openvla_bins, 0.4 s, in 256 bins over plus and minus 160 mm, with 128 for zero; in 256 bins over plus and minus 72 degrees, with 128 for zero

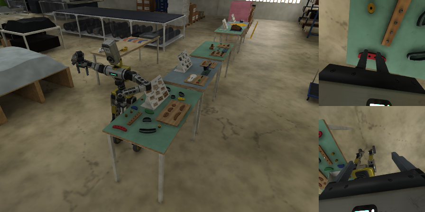R -812 -350 2108, -1 84 54, -89 -25 37, 110. L -391 61 2037, -1 84 54, 91 23 -33, 24. Base. Camera 1313, 1 -84 -54

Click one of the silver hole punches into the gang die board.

128 128 128 128 128 128 255 175 182 153 129 119 122 56 128 128 128
